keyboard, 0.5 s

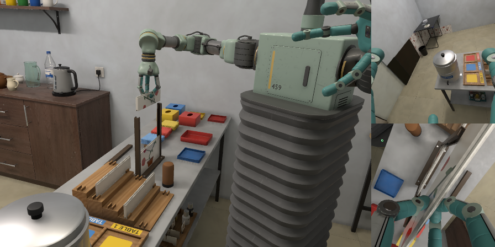R -155 328 1258, -1 100 -5, -95 1 32, 3, tips 0 -13 145, 5 6 143, -4 6 144. L 239 38 535, -96 29 -4, -9 -15 98, 142, tips 0 82 147, 71 -41 147, -71 -41 147. Base. Camera 694, 1 34 94, 100 -4 0

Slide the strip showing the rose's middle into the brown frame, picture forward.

R> f18 s2 e1 j1 z44
